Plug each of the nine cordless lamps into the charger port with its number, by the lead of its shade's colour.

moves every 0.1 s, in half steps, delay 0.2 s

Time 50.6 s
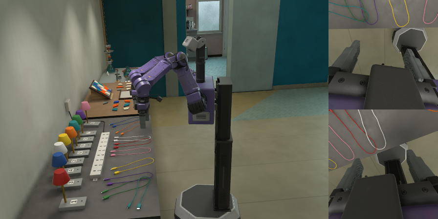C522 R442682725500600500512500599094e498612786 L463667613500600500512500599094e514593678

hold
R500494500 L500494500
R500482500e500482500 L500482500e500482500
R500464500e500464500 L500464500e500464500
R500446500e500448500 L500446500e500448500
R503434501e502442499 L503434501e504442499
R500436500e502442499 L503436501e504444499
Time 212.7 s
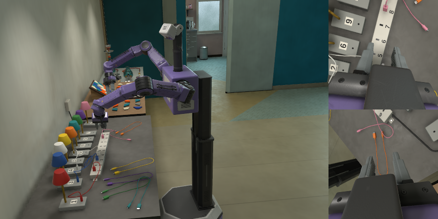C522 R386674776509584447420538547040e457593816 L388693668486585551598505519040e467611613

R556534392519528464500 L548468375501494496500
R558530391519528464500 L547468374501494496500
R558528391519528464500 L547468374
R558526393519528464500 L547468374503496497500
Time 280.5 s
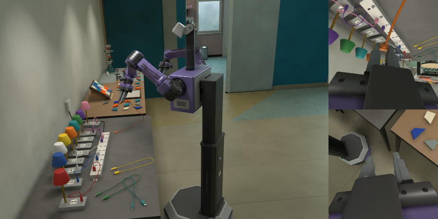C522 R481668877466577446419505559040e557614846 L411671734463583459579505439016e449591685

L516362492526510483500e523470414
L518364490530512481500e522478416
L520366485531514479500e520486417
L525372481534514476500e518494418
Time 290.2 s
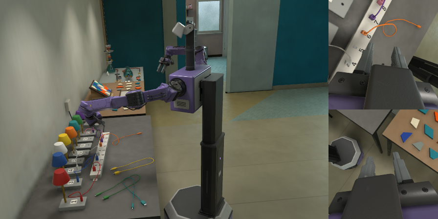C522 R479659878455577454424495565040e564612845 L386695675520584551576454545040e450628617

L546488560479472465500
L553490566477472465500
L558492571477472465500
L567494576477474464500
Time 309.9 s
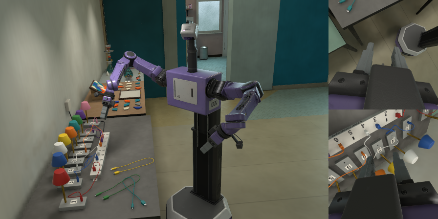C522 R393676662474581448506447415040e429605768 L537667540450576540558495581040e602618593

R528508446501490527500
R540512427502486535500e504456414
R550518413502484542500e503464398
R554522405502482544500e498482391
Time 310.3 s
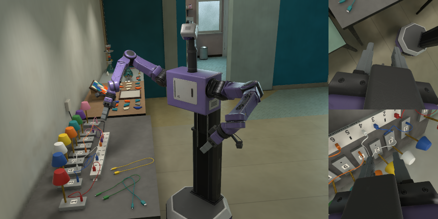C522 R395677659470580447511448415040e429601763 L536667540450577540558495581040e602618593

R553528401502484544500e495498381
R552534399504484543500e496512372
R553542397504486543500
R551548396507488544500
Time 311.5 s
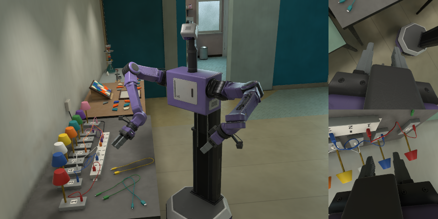C522 R417702612433554449553487416040e440613698 L537667540450577540558495581040e602618593

R502592487e527586463
R499568496504502505500
R496536501
hold
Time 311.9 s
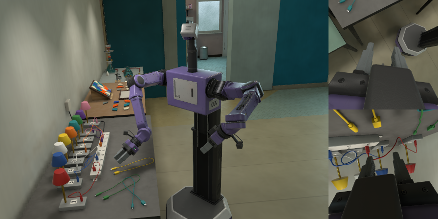C522 R420722606427551455552499415040e448632685 L537667540450577540558495581040e602618593

hold
hold
hold
R493522498504502494491
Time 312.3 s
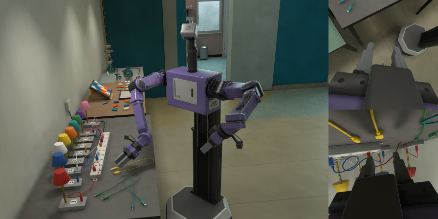C522 R419725606426551455552500415040e448634685 L537667540450576540558495581040e602618593

R490542497507506489500
R488556496507506489500
R492552496505506490500
R495542498
R500530500
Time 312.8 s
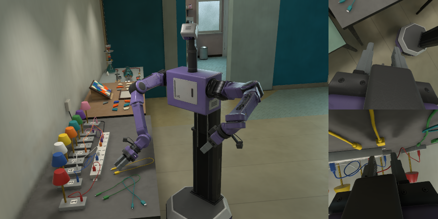C522 R418731605428556459550500413031e449640684 L537667540450577540558495581040e602618593

R500518500
R498508501
R498504501
hold
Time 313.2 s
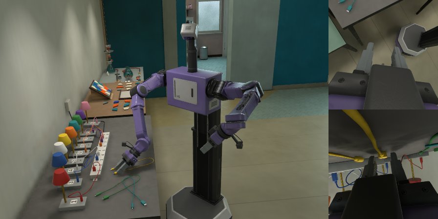C522 R417736605428557460549500413031e450643684 L537667540450576540558495581040e602618593

hold
R501500502500500500469
hold
hold
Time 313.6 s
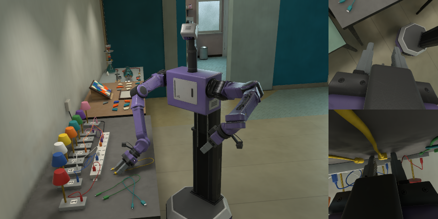C522 R417736605429557460549500413031e450643684 L537667540450576540558495581040e602618593

R500500500
R500492500e493496505
R500478500e491482505
R500456500499500498500e486462507
R500434500499502496500e481444511 Le501498502
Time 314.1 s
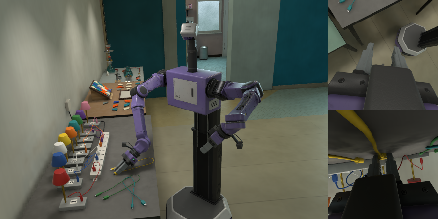C522 R417736605429557460549500413016e450643684 L537667540450576540558495581040e602618593

R500424500497504492500
R500426500495504491500
R500442500495504491500
hold
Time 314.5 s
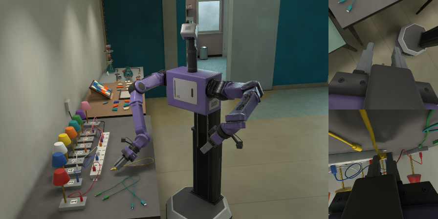C522 R417726605430559460548498412016e447633686 L537668540450576540558495581040e601618593

R500486500
hold
hold
hold
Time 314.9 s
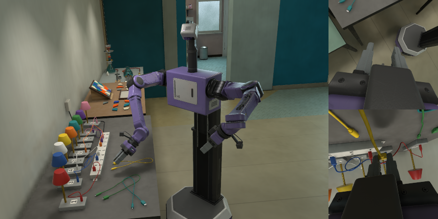C522 R417720605431560460546495412016e446629687 L537667540450577540558495581040e601618593

R503474501497504492500
R503446503494508483500e481458524
R503420503488514472500e471440538
R501412504486518465500e467438545
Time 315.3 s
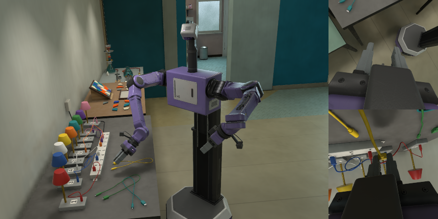C522 R418718605432561460546493411016e445626688 L537667540450576540558495581040e601618593

R499416504482520462500e466446548
R496424506484522459500
R492436507484524459500
R487444506486526458500
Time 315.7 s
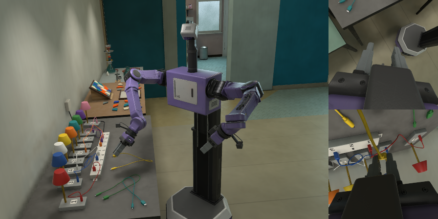C522 R418706606439569461536480409016e441619694 L537667540450576540558495581040e601618593

R482454510486526458500
R477462512486528460500
R472470516486528460500
R468476517487530462500e469510540
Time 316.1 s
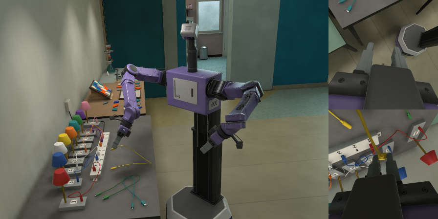C522 R416696607451579462516466407016e436614701 L537667540450576540558495581040e601618593

R461482522487530462500
R460486525487532462500
R456488526488532464500
R455492528488534464500
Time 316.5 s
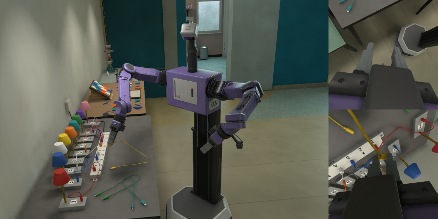C522 R411692610464586463489457410016e430615710 L537667540450576540558495581040e601618593

R455496528488534466500
R455500528488534466500
R458504525486534467500
R458508525486534467500
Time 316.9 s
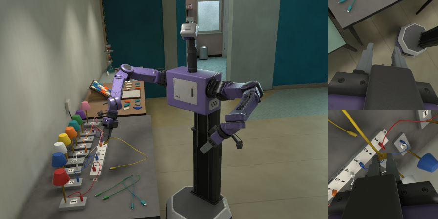C522 R403690614475589463464456418016e426617715 L537667540450576540558495581040e601618593

R461512522486534467500
R465514521486534465500
R470516517486536465500
R474522515486536467500
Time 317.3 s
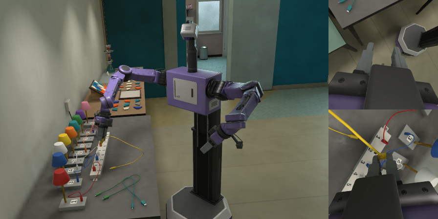C522 R396692618485590460440459431016e423621720 L537667540450576540558495581040e601618593

R479524512487536469500e488532519
R482528508487536469500
R487530506486536467500
R489534506488536466500
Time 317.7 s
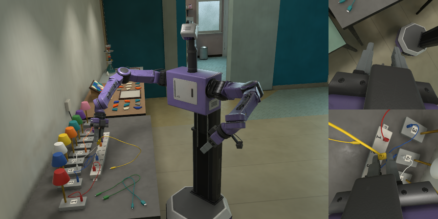C522 R393695621493589455423467446016e422624722 L537667540450576540558495581040e601618593

R495540504489536468500
R498548501489536468500
R503564501489536468500
R503582501489536468500
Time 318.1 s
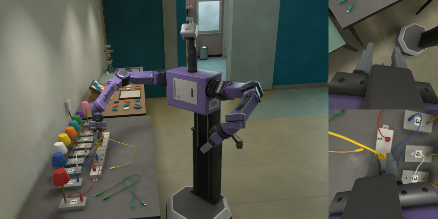C522 R391700621500587450408480465016e420629724 L536667540450577540558495581040e601618593

R503598501491530474500
R504606501493522481500
R506590500496514489500
R506566498
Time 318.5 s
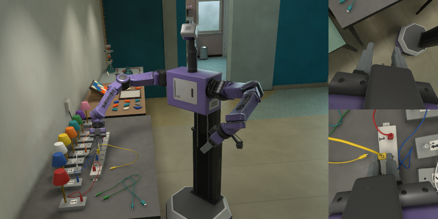C522 R391715621505583444401497487016e420639723 L537667540450577540558495581040e601618593

R497536499
R487520500
R477508500
R466504499
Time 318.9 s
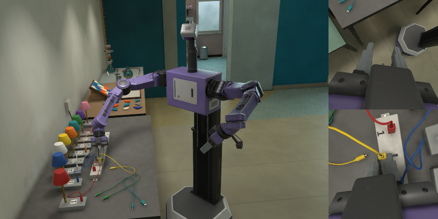C522 R391725621505582443400500492016e421645721 L537667540450576540558495581040e601618593

R465498497
R472494497
hold
hold
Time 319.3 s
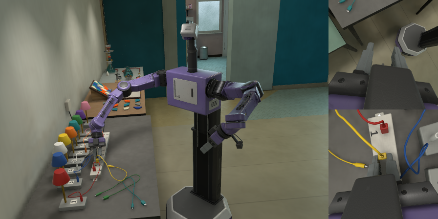C522 R387726621505582443400500492016e422647719 L537667540450577540558495581040e601618593

hold
hold
hold
R498502501
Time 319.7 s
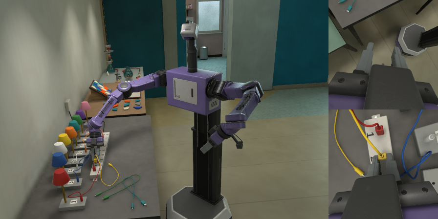C522 R385725621505582443400500492016e423648718 L537667540450576540558495581040e601618593

R497506499
R497508499
R500510500
R500512500
R500516500
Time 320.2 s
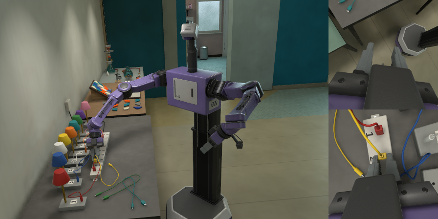C522 R385726621505582443400500492016e423648718 L537667540450577540558495581040e601618593

R500522500
R501526502
R498530501
R498534501
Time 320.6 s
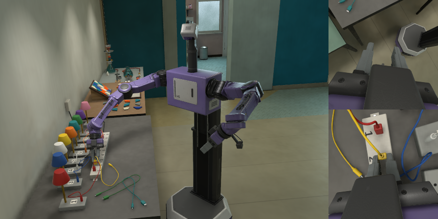C522 R385728621505582442400500492016e424650717 L537667540450576540558495581040e601618593

hold
hold
hold
hold
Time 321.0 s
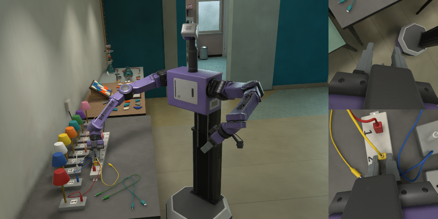C522 R385730621505581441400500492016e424652716 L537667540450576540558495581040e601618593

R498514501
R499506503504500501524
R499504503
R498502501
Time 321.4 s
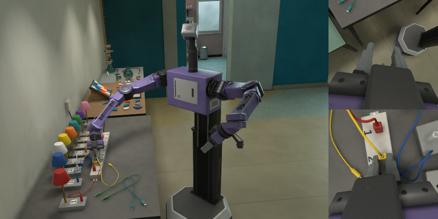C522 R385730621505581441400500492016e424652716 L537667540450576540558495581040e601618593

hold
R501494502
R500478513e489486523
R497458528e476468542
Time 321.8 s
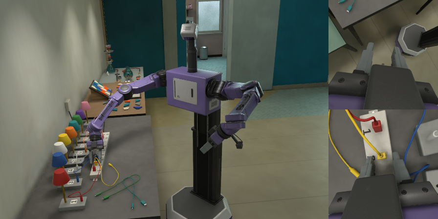C522 R385730621505582443400500492040e424651716 L536667540450577540558495581040e601618593

R494428549503498501500e468444566
R495404565505498502500e466422579
R496386573512496504500e473412581 Le500500500
R498380573518494504500
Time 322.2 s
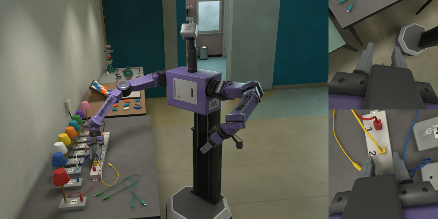C522 R384721627504583444400499491040e420643726 L536668540450576540558495581040e601618593

R498382566528490507500
R499386559536488511500
R502400548543486513500
R507414538544486512500
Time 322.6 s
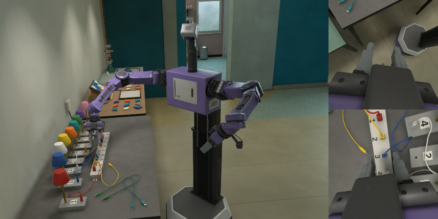C522 R383701638503589455401496487040e418629735 L537667540450576540558495581040e601618593

R510426530546486511500
R516434528548486511500
R524440534549486513500
R533444539549488513500e524454464
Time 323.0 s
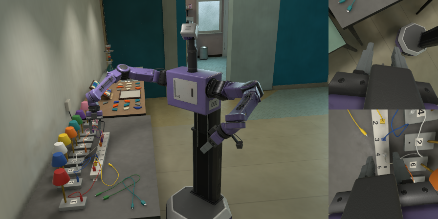C522 R385688644499598478403494478040e421618730 L537667540450577540558495581040e601618593

R542454547547490513500e522456478
R547468551544490512500
R542482547536492511500
R531492536526494508500
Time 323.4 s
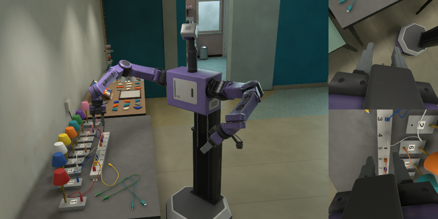C522 R391681651493600504405494470040e424611726 L537667540450576540558495581040e601618593

R518498521
hold
hold
hold
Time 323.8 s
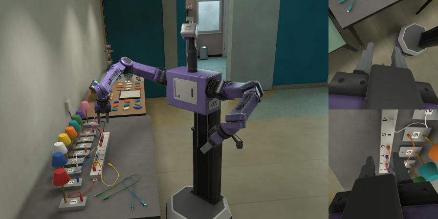C522 R395680655489598514406494467040e426607726 L537667540450576540558495581040e601618593

B501500502
B507500511
B518500529
R500502494 L501502496 B530501547
R498504488502498499500 L501506491 B538502559
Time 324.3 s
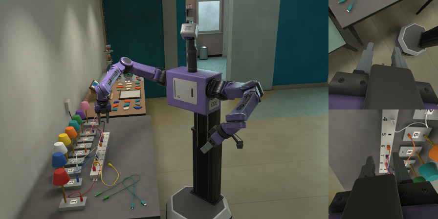C522 R395679652489598514406494465040e424607720 L539667539449577539556495582040e603618592

R499504485 B539502559
B533502550
B522501533
R503494514 L501492510
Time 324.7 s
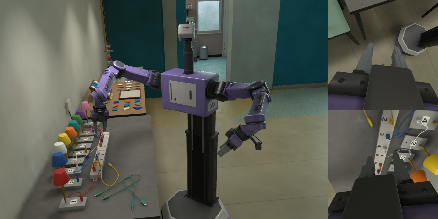C522 R397680620487598513412495452040e417607695 L555668529444577532544495590040e611618592

R500494517 L496492512
R496498514
hold
hold
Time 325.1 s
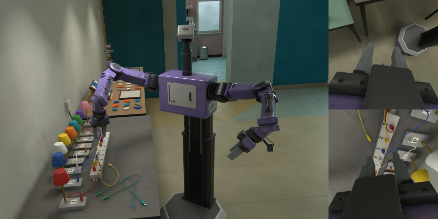C522 R399679609486598512415494447040e414607684 L562667526442576529539495592040e614618592

L502504493
hold
L501496504
hold
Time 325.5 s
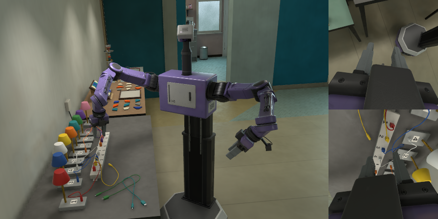C522 R399680608486598512415495447040e414607684 L562668526442576529539495592040e614618592

hold
hold
hold
hold
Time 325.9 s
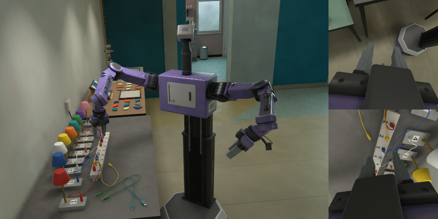C522 R399680609486598512415494447040e414607684 L562667526442577529539495592040e614618592

R507504514506498504500
R514510529514496510500
R524522545523494517500
R529534553529492524500
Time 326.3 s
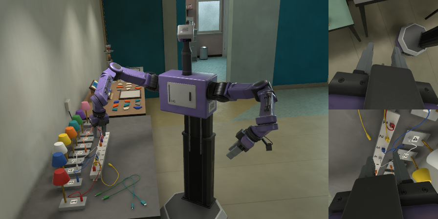C522 R399680609486598513415494447040e414607684 L562667526442576529539495592040e614618592

R530548555534490526500
R524558551537488527500e527504455
R515564543538488529500e531518443
R510570535537490527500e535528435
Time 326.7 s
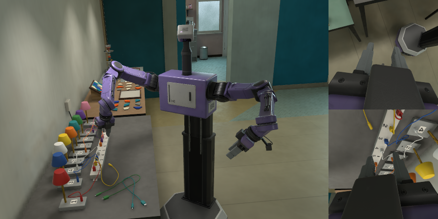C522 R404686618472592528419493442040e418604680 L562667526442576529539495592040e614618592

R505574528537490527500e540540427
R503576522539490527500e543554424
R502588518538488525500e545574421
R501600515538490523500e547590427
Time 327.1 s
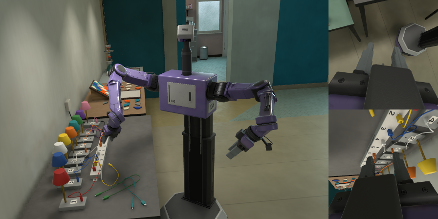C522 R405697624456578544424494435040e424610668 L562667526442577529539495592040e614618592

R498612511531492517500e544602436
R496612508524494513500e539606448
R498592505513496508500e527586467
R501566504e513564483
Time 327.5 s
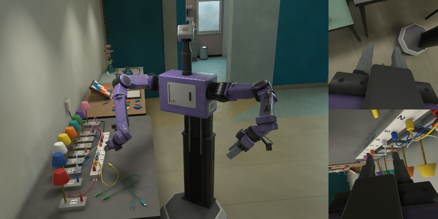C522 R406711626446563555428498431040e430622659 L562667526442577529539495592040e614618592

R501538502
hold
hold
hold
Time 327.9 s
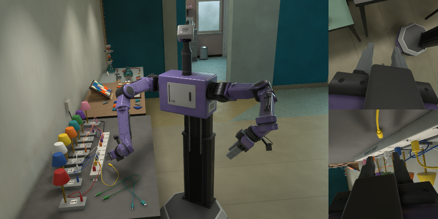C522 R405724627443557558429500430040e433634655 L562667526442577529539495592040e614618592

hold
R495518504500500500486
R493538509
R493552509
